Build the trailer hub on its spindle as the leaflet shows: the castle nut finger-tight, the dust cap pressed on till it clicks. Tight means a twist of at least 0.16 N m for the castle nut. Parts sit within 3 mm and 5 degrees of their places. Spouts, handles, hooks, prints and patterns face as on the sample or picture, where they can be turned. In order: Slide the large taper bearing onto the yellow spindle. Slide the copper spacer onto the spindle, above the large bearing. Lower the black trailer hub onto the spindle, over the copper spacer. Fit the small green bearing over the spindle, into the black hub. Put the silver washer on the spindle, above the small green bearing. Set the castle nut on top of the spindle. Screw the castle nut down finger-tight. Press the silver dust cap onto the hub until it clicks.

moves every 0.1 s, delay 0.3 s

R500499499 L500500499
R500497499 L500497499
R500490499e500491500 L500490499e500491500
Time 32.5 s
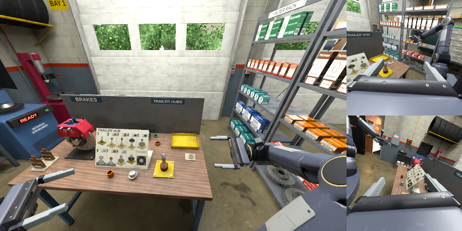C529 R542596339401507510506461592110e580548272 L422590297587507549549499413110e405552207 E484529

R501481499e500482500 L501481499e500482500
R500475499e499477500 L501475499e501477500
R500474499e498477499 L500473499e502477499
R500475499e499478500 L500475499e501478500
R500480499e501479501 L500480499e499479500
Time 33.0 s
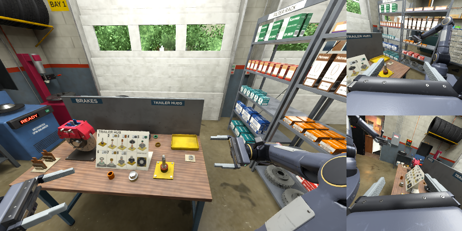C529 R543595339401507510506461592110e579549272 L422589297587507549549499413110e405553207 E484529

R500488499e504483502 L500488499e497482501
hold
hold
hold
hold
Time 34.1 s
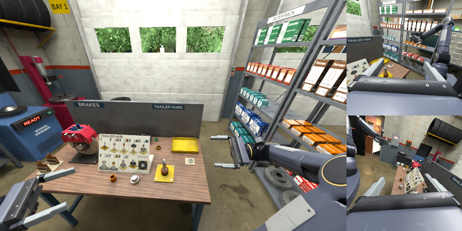C530 R543596339401507511507461592110e580547272 L422590298587507548548499412110e405552208 E484530

E548574
hold
hold
hold
hold
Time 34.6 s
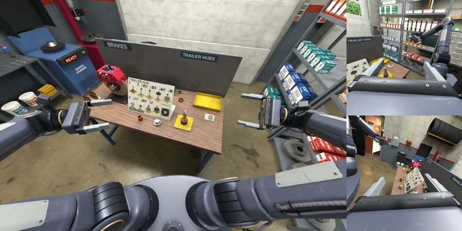C552 R570587328407507535530461587110e589538255 L443580319597507525525499403110e404542236 E498552

hold
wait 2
R495507508497501497464 L498502505498498503500
R489517518494502493500 L496504511497497507500
R483526528491503489500 L493507517495495511500
R481532534489505487500 L491509521493493513500
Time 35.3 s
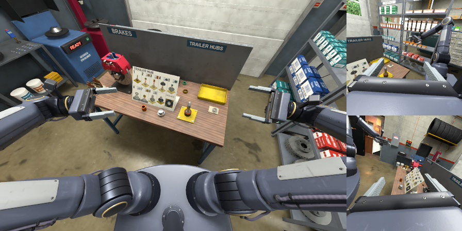C555 R573586327408507538532461586110e590537253 L446580321597507522522499402110e404542240 E500555

R479535536488505485500 L490510522492492514500
R479535536487505485500 L490510521492493515500
R478535537487506485500 L489510520493493515500
R478534536487506485500 L488510519493492515500
R477533536487505484500 L486510518492492515500
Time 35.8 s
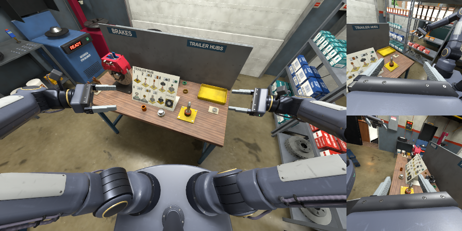C555 R565600342413530540531469590074e594540256 L442584330591528529532494405110e412536245 E500555

R476532536487505484500 L486509517492492515500
R476531536487506484500 L487509516492492515500
R475530534488506485500 L487509514493493515500
R474529534488506485500 L486509513493493515500
R474529534487505484500 L485508513492492515500
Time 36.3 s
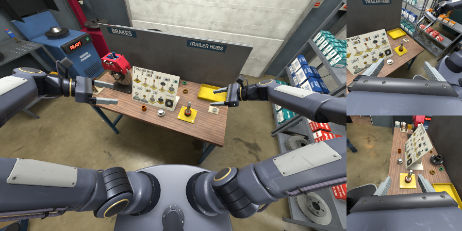C555 R552618361429561535532483593074e599546271 L436589341575556535547491412110e421532252 E500555

R475527533487505484500 L485508513492492515500
R477525529489505486500 L486508512492493515500
R481520523491504489500 L487507511493493515500
R487514516494503492500 L489505509494493513500
R494507507497502495500 L491504506495494510500
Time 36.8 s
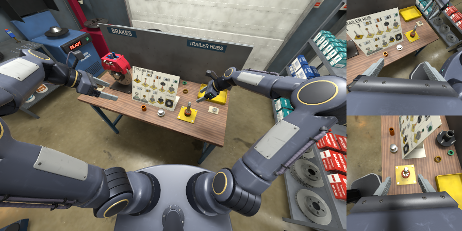C555 R539633379451584524537495593074e587551297 L428594348552578534560494420110e431530260 E500555

R498502502 L493503504496496508500
hold
L499500500
L500500499500500500500
hold
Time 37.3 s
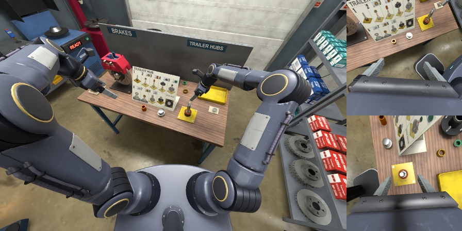C555 R533640387464592517541500591074e576555308 L423597353531591529569500428110e442529268 E500555

hold
hold
R500499498 L500498498
R500498498 L501498497
hold
hold
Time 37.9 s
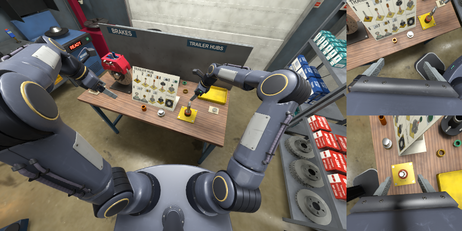C555 R533640387463592517541500591074e576555308 L422597354530591528569500428110e443529269 E500555

hold
B501500500
B508502498
B522506493
R500501501 B537511489
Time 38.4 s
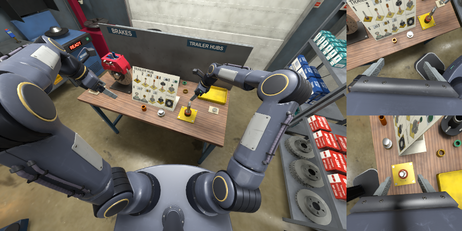C555 R533640387463592517541500591074e576555308 L423597353530591529569500428110e443529269 E500555

B548514486
B555515484
B554514484
B550513485
B539511488
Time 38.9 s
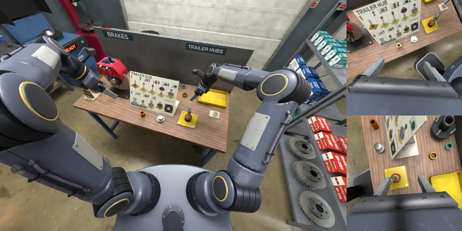C555 R533640387463592517541500591074e577555306 L423597353530591529569500428110e444529266 E500555

B526507492
B510503497
hold
hold
hold
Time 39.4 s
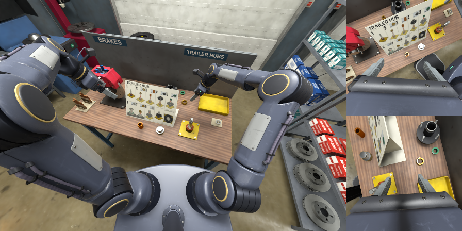C555 R534640386464592517541500591074e577554306 L423597352530591528569499428110e443529266 E500555

hold
hold
hold
R500500500
R497507508501503501500
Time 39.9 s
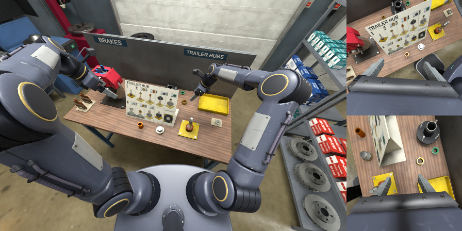C555 R533640387463592517541500591074e576555308 L423597353530591528569500428110e443529269 E500555

R494516517502506502500
R491526527502509503500
R490532534503511504500
R489536535504511505500
R488538534504512505500
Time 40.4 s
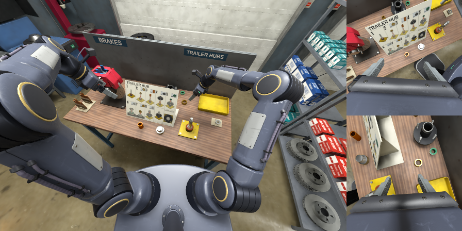C555 R532645392463591520546499589074e575557311 L423597353530591529569500428110e443529269 E500555

R489541532504512505500
R489542531504512505500
R491543527504511504500
R492540522504510504500
R495534514503509503500
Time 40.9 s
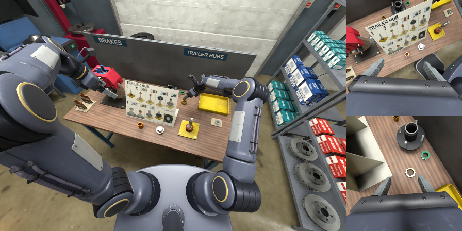C555 R526665410461586533564500577074e569573324 L423597353530591529569500428110e443529268 E500555

R498525507502506502500
R499513502502503501500
hold
hold
hold
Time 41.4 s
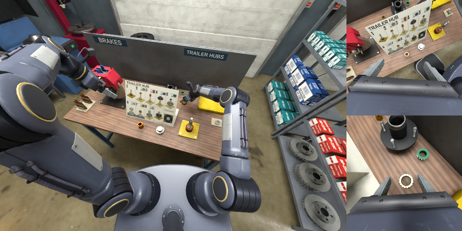C555 R523683419462582542574500567074e565590331 L423597353530591529569500428110e443529268 E500555

R503509499
R505517499
R504520499
R501514500500500501493
R499508500
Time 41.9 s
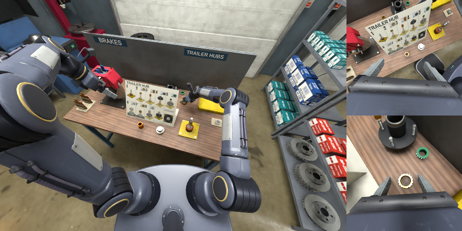C555 R523686419462582543575500567074e565591332 L423597353530591529569500428110e443529268 E500555

R499502501e500507501
Re500504501
R500499499500500499493
hold
R500499499500500500493
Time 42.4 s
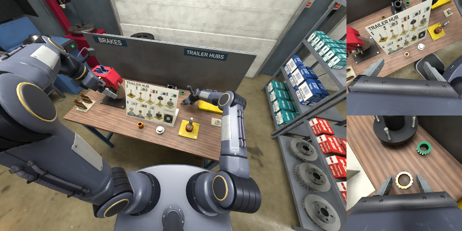C555 R524691419461582543575500567067e566597333 L423597353530591528569500428110e443529268 E500555

hold
R500499499500501500493
hold
R500499499500500500493
hold
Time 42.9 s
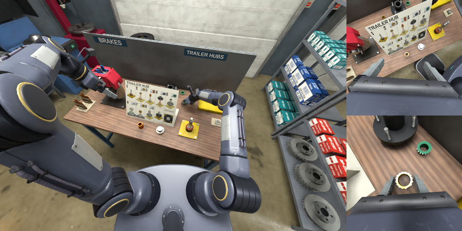C555 R524692419462582543575500567050e565598333 L423597353530591528569500428110e443529268 E500555

R500497499
R500487498500499500500
R500474496500498500500
R502462488500496500500
R504457478500494500500
R505456469500492500500e524461480
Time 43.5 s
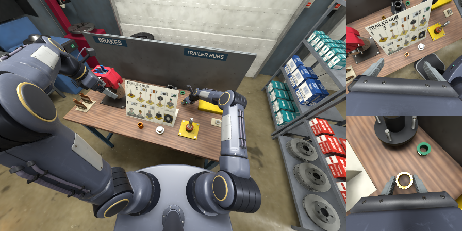C555 R524688419462582542574500567050e565596333 L423597353530591528569500428110e443529268 E500555

R506460463500492500500e525464478
R507462459500491501500e525464474
R507465457500491501500e523466472
R507467455500491500500e522469470
R507468453500490500500
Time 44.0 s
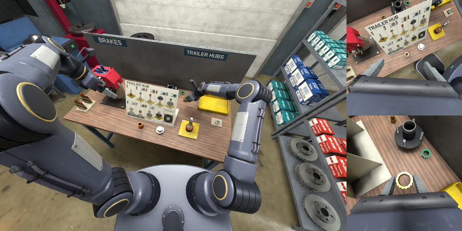C555 R526667405457582538566500575050e574576324 L423597353530591528569500428110e443529268 E500555

R506471451499490500500
R505474451499490500500
R502478449500489500500
R501483446500489500500
R499491446500489500500
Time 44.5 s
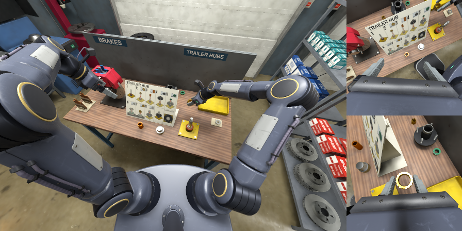C555 R529651381451582530553500585050e585559307 L423597353530591528569500428110e443529269 E500555

R498499450499490500500
R497508463499492500500
R498513478500494501500
R499510490e508508504
R500503496500499500500e505504502
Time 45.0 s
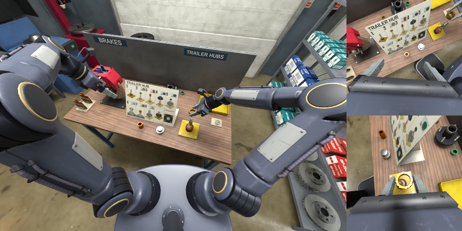C555 R529646356447582521536500593050e591549291 L423597353530591528569500428110e443529269 E500555

hold
hold
R499503499
R499507498
R499510498
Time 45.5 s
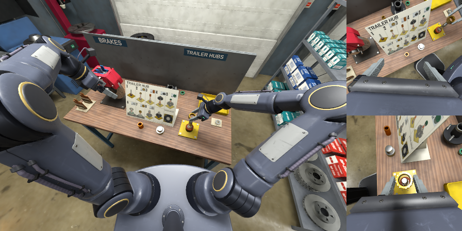C555 R529650352446582519532500595050e594551291 L423597353530591528569500428110e443529269 E500555

R500513499
R500518499
R500523499
R500525499
R501525499
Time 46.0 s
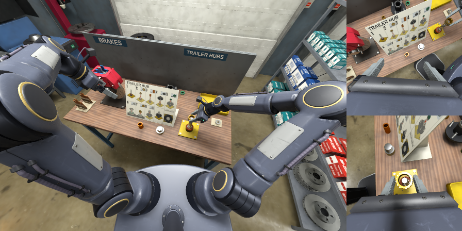C555 R528655352446582519532500595050e594553294 L423597353530591529569500428110e443529269 E500555

R501525499
R500526499
R500525499500500500500
R500522499
R500517499
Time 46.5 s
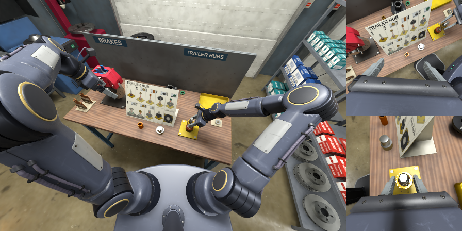C555 R528669351446582519532500595050e596562302 L423597353530591529569500428110e443529269 E500555

R500512499
R500506499
hold
hold
R500500499500500500516
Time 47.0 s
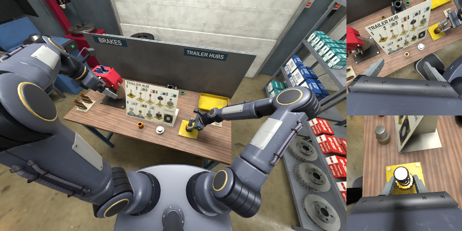C555 R528679351446582518532500595050e597570308 L423597353530591529569500428110e443529269 E500555

hold
hold
hold
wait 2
R505495497 L501506499500500500460
R513486495 L504519501500499501460
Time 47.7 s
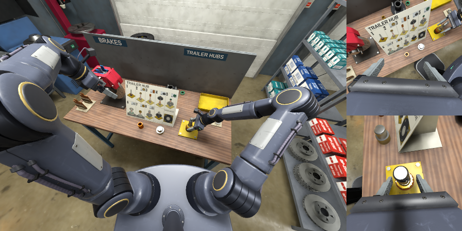C555 R528679352446582518532500595066e598570308 L423597353530591528569500428110e443529269 E500555

R522475492 L507533502499498501460
R529466490500501500500 L510545502499498501460
R531460492499503499500e507470459 L511552502499498501470
R530455497498507497500e496465460 L512555502498498502500
R528453506497509496500e487465466 L513555501498497502500
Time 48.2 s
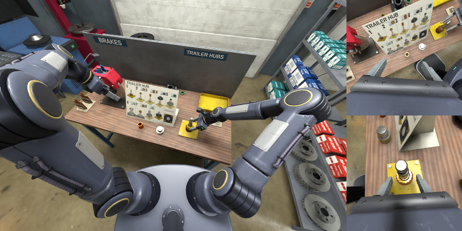C555 R533674350446582519532500595066e600566302 L424605354529592528570500429090e444530271 E500555

R528454513497510495500e483471472 L513555501499497502500
R529455517497510495500e484477477 L513555500499497501500
R530456516497510496500 L512554500499498501500
R532455515498510496500 L511556499499498502500
R532457512498510496500 L509556499498497502500
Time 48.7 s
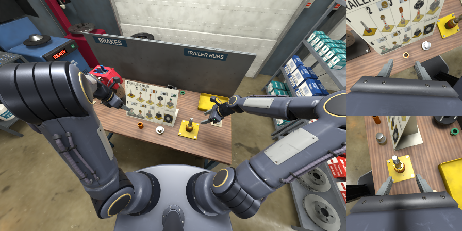C555 R549651351453585522544501590066e597549282 L431634356525593526573500432060e450534285 E500555

R534455511498510496500 L507556499498497502500
R535455510497510496500 L504554499499497502500e496528536
R534457508497509496500 L502546499499498501500e494526530
R532460507497509496500 L501535499499498501500e494521522
R528464506498508496500 L500522499e495514514
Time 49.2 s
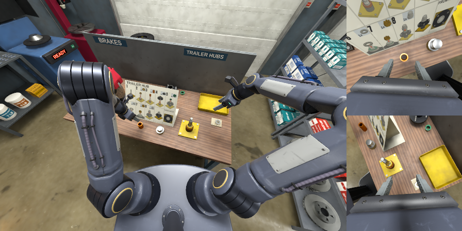C555 R566628358464589526560501580066e591541273 L436663356521595524576500435060e451545303 E500555

R522472504499506497500
R513483502499504498500 L500501499
R505493500
R500498500
hold
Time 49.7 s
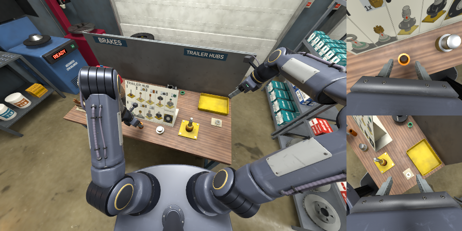C555 R582608362473593527571500570066e589539270 L437680356519595523578500438060e448554313 E500555

hold
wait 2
R499500499 L498499500
hold
hold
R499499499
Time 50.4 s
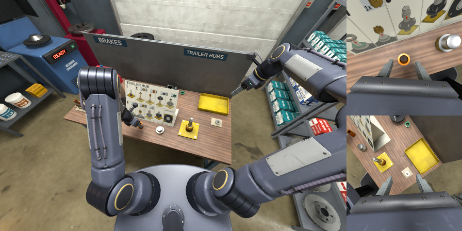C555 R583606363475593526572500569066e588539270 L437680356519595523578500438060e448554313 E500555

hold
L501501500
L503510503
L505519505
L504522504
L502518502500500500495
L501510501
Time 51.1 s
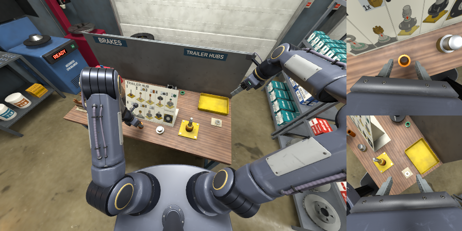C555 R583606363475593526572500569066e588539271 L437683357519595523578500438060e448556314 E500555

L501503501
hold
L500500499500500500495
hold
L500499499500500500495
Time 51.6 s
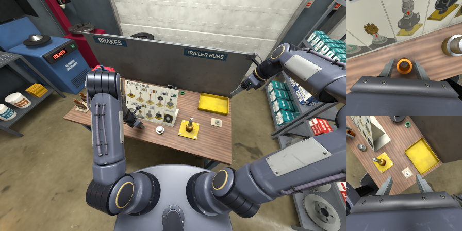C555 R583606363475593526572500569066e588539270 L439689358519595523578500438055e446561319 E500555

hold
L500499499500500500495
hold
L499500499500500500495
hold
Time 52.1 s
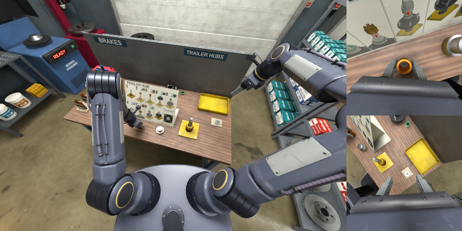C555 R583606363475593526572500569066e588539270 L439689358518596523578500438040e446561319 E500555

L500500499501500500495
hold
hold
hold
L500489499500502500500
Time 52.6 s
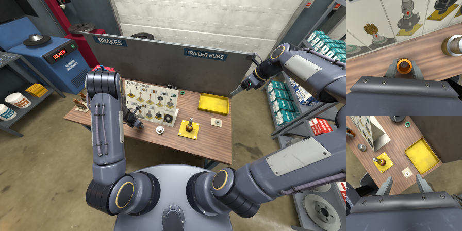C555 R583606363475593526572500569066e588539270 L439689358518595524578500438037e446561319 E500555

L502477499500504500500
L509464499500508499500
L517458497500512500500
L523455497500513500500
L528456497500514500500
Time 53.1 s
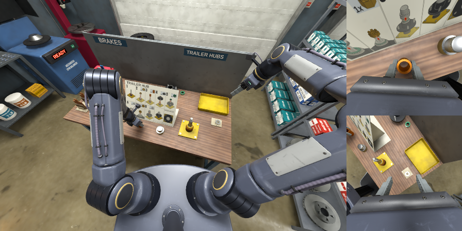C555 R583606363475593526572500569066e589539270 L439683358519595523576500435036e447558316 E500555

L532460496500513500500e524481473
L536463495500512500500e524483474
L539467494500511500500e521486475
L540469494500511500500e519488476
L542472494500510500500e518491477
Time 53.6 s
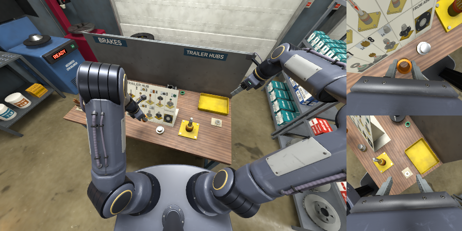C555 R583606363475593526572500569066e588539270 L454661357524595518558500419036e458545302 E500555

L543473494500509499500e517493478
L542475494500508499500
L537478494500506500500
L530481496500505500500
L521487496500503500500
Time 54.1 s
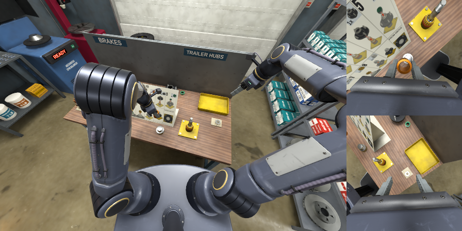C555 R583606363475593526572500569066e588539270 L476646354527595513542500409036e469539289 E500555

L510493498500502499500
L503497499
hold
L499499499
hold
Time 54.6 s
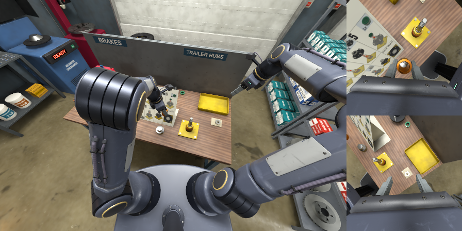C555 R583606363475593526572500569066e588539271 L488639353528595511536500407036e474537282 E500555

hold
B500501497
B501505490
B502512479
B503518467
B504524456
B506528447
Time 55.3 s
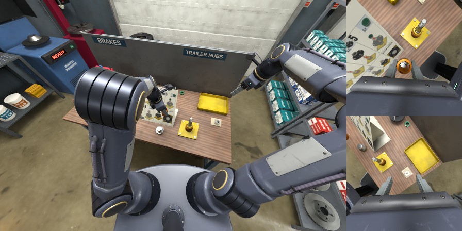C555 R583606363474593526572500569066e588539271 L488639353528595511536500407036e473537283 E500555

B507534437
B508537431
B509539427
B510542420
B510542420
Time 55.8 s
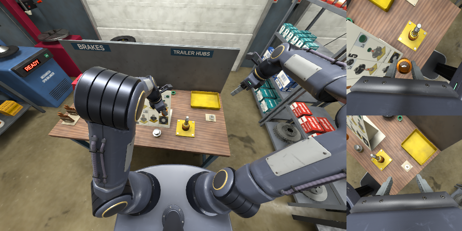C555 R583606363475593526572500569066e588539271 L487639353528595511536500407036e473537283 E500555

B510542420
B510542420
B509541423
B508539427
B507534436
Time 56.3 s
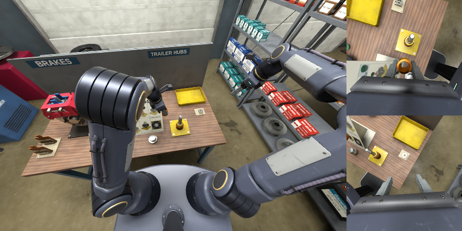C555 R583606363475593526572500569066e588539271 L488639353528595511536500407036e473537283 E500555

B506531442
B505526451
B504521460
B503514473
B502508484
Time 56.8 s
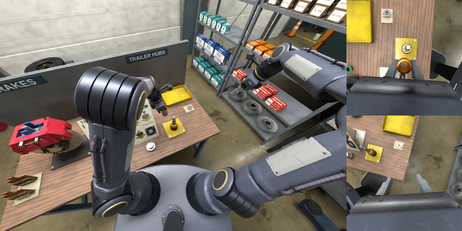C555 R583606363475593526572500569066e589539271 L488639353528595511536500407036e474537283 E500555

hold
hold
hold
hold
hold
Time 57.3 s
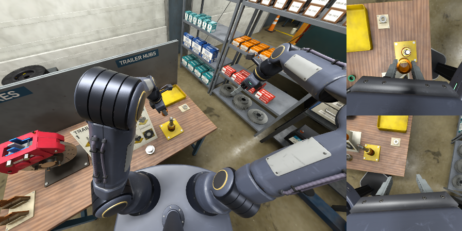C555 R583606363475593526572500569066e589539270 L488639353528595511536500407036e474537283 E500555

L508499499500498500500
L517501498500496500500
L522508498500496500500
L521516498501495500500
L514518499501495500500
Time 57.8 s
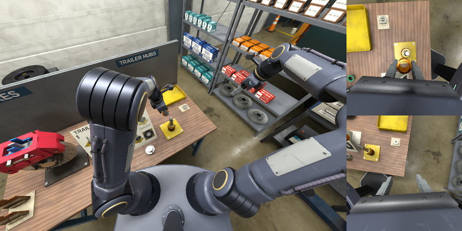C555 R583606363475593526572500569066e588539270 L490639353528595511538500407036e474537282 E500555

L505517498
L500509499500499500500
L499503499
hold
hold
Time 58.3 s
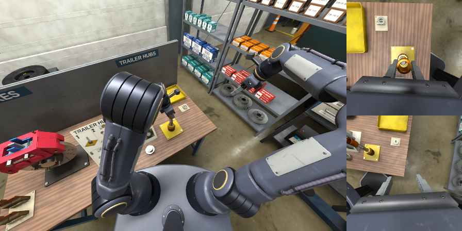C555 R583606363475593526572500569066e588539270 L497647352527595513544500410036e481541284 E500555

L498501501500500499500
L497504502
L497509501
L498513499
L499519499
L499524499
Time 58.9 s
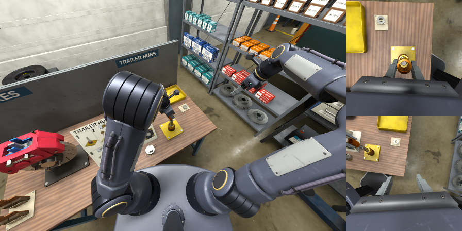C555 R583606363475593526572500569066e588539270 L497649353527595513544500410036e481541285 E500555

L499527499
L498527498
L498526499
L499524499
L499519499
